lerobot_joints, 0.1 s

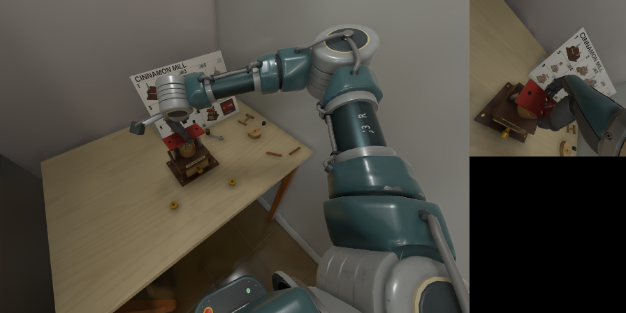R joints 107 32 -109 105 63 -66 61, 585 -41 155, 5 -20 -98, 96 28 -1, 53, tips 15 10 125, 24 79 126, 7 78 125, -10 43 56, -22 42 51. Torso joints 676. Base. Camera 125 -33 553, 58 -25 -77, -40 -92 0
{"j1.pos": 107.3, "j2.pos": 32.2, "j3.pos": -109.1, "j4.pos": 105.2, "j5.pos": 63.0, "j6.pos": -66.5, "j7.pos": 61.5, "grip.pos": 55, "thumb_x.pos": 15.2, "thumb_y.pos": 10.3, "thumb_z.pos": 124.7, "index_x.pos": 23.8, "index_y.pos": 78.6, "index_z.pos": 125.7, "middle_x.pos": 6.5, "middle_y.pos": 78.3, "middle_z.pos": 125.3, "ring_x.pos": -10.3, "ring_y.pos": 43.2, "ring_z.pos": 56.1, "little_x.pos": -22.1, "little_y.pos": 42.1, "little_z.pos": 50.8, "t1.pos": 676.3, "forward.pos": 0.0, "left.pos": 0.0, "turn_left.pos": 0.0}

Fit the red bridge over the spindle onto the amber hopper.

{"j1.pos": 106.9, "j2.pos": 32.1, "j3.pos": -109.2, "j4.pos": 105.3, "j5.pos": 62.4, "j6.pos": -66.3, "j7.pos": 61.9, "grip.pos": 40, "thumb_x.pos": 16.2, "thumb_y.pos": 27.6, "thumb_z.pos": 123.4, "index_x.pos": 23.5, "index_y.pos": 71.1, "index_z.pos": 125.1, "middle_x.pos": 6.2, "middle_y.pos": 69.0, "middle_z.pos": 123.2, "ring_x.pos": -10.6, "ring_y.pos": 42.6, "ring_z.pos": 55.9, "little_x.pos": -21.7, "little_y.pos": 42.1, "little_z.pos": 50.7, "t1.pos": 676.3, "forward.pos": -0.1, "left.pos": -0.2, "turn_left.pos": 0.0}
